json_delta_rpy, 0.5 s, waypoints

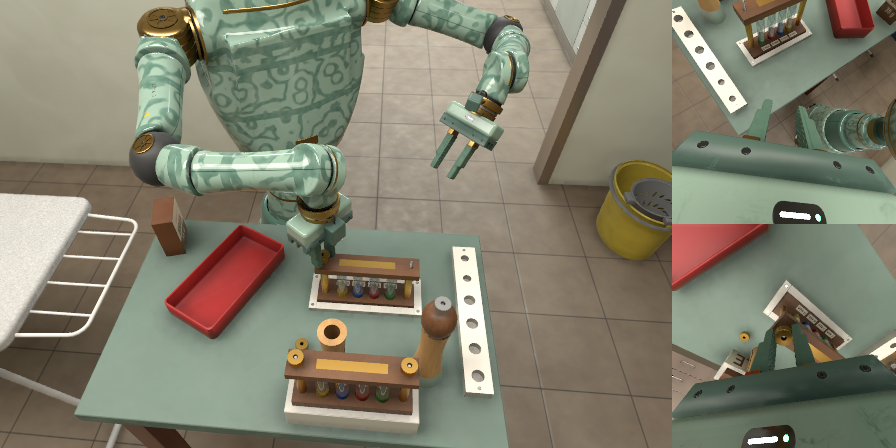R 533 -119 135, 0 0 -100, -37 93 0, 23. L 461 182 173, 16 -62 -77, -97 -26 0, 33. Base. Camera 1024 -295 808, -61 25 -75, 41 91 -3

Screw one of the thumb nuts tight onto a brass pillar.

{"right": {"position": {"x": 0.6, "y": 0.1, "z": -0.5}, "rotation": {"roll": 0.0, "pitch": 0.1, "yaw": 24.7}, "grip": 0.30}, "left": {"position": {"x": -0.1, "y": 0.0, "z": 0.0}}}
